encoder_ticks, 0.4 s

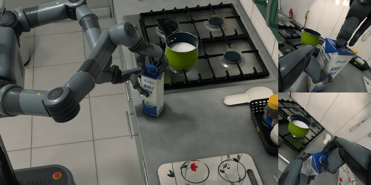R joints 100 63 -78 105 78 -72 62, 639 -92 235, 0 -1 -100, 100 10 0, 38, tips 16 20 124, 26 74 125, 6 74 125, -15 74 121. L joints 91 34 -81 97 -153 79 -15, 635 -92 127, 66 -56 -50, -64 -76 0, 62, tips 15 -7 124, 27 -85 125, 6 -85 125, -16 -84 121. Torso joints 624. Camera 426 -1386 1379, 9 71 -70, 99 -15 -3
3180,2763,1156,3238,2930,1229,2751,38,16,20,124,26,74,125,6,74,125,-15,74,121,3081,2435,1129,3157,311,2951,1875,62,15,-7,124,27,-85,125,6,-85,125,-16,-84,121,624

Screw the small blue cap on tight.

3108,2776,1260,3133,3211,1332,2112,38,17,19,124,26,73,125,6,74,125,-15,74,121,3081,2434,1127,3155,311,2951,1873,47,16,-37,120,26,-67,123,6,-75,123,-16,-80,121,624
